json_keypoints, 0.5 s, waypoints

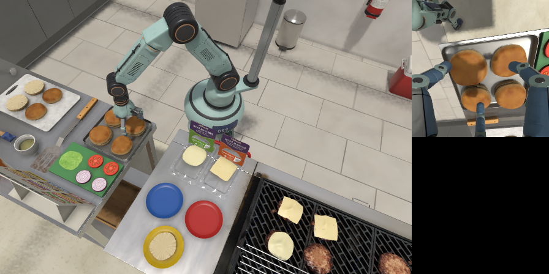R -4 -471 91, 0 -1 -100, 12 -99 1, 114, tips 0 -65 146, 56 33 146, -56 33 146. Base. Camera 790 -442 1121, -49 24 -84, 35 93 5
{"arm": {"points": [-3.9, -469.6, 210.6, -12.4, -404.3, 90.1, 4.0, -536.9, 91.2], "thumb": [0.0, -65.0, 146.1], "index": [55.8, 32.5, 146.5], "middle": [-56.2, 32.5, 146.1]}, "base": [0.0, 0.0, 0.000]}

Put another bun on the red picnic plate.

{"arm": {"points": [-19.8, -456.4, 210.9, -21.9, -389.5, 90.8, -19.4, -523.6, 91.0], "thumb": [0.0, -65.2, 146.1], "index": [56.1, 32.8, 146.4], "middle": [-56.5, 32.6, 146.1]}, "base": [0.0, -0.1, 0.000]}
